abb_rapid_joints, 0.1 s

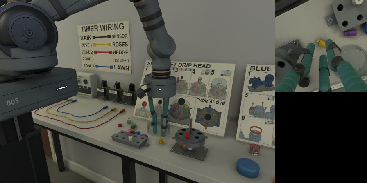R joints -1 -69 53 103 -8 29 -47, 351 350 55, 0 -1 -100, -94 -33 1, 26. Torso joints 824. Base. Camera 614 -211 388, -52 81 -28, 85 53 -4
MoveAbsJ [-0.5,-68.7,52.6,103.2,-7.9,29.0,-46.9], vmax, fine, tool0;
g_MoveTo 26.5;
Set_torso [823.9];
Set_base [0.0,0.0,0.0];

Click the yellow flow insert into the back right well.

MoveAbsJ [1.1,-70.0,53.8,102.6,-7.4,27.9,-33.8], vmax, fine, tool0;
